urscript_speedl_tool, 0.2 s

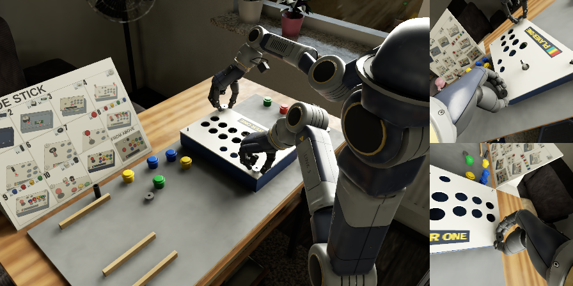R 43 635 1003, 0 100 1, -96 1 -28, 20, tips 15 28 125, 24 62 126, 6 64 125, -10 40 66, -22 39 60. L 122 633 704, 0 100 0, 78 0 -62, 21, tips 15 -28 124, 24 -65 125, 6 -64 125, -10 -40 66, -22 -39 59. Base. Camera 715, 1 62 78, 100 -2 0

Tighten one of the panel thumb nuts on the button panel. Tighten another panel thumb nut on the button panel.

speedl(in_tool([-0.005, -0.011, -0.002, 0.00, -0.01, -0.59]), a=5) # right
rq_move(244) # right
set_thumb([0.007, 0.033, -0.013]) # right
set_index([-0.005, -0.021, -0.010]) # right
set_middle([0.000, -0.003, -0.010]) # right
set_ring([0.000, 0.000, 0.000]) # right
set_little([0.004, 0.000, -0.011]) # right
speedl(in_tool([0.002, -0.005, 0.001, -0.01, -0.01, -0.66]), a=5) # left
rq_move(204) # left
set_thumb([-0.001, 0.006, 0.001]) # left
set_index([-0.005, -0.012, 0.000]) # left
set_middle([-0.001, -0.009, 0.001]) # left
set_ring([0.000, 0.000, 0.000]) # left
set_little([0.000, 0.000, 0.000]) # left
set_base([0.000, 0.000, 0.00])
